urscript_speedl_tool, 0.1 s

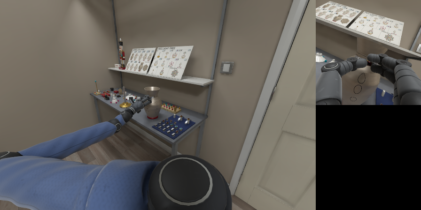R -90 321 927, 48 -22 85, 79 -32 -53, 3, tips 0 -14 158, 15 6 159, -15 17 161. Base. Head -72 22. Camera 1285, 0 38 92, 100 0 0

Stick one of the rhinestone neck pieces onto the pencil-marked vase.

speedl(in_tool([-0.006, -0.006, 0.071, -0.06, 0.02, 0.01]), a=5)
rq_move(255)
set_thumb([0.000, 0.000, 0.000])
set_index([0.000, 0.000, 0.000])
set_middle([0.000, 0.000, 0.000])
set_base([0.000, 0.000, 0.00])
set_head([0.00, 0.00])
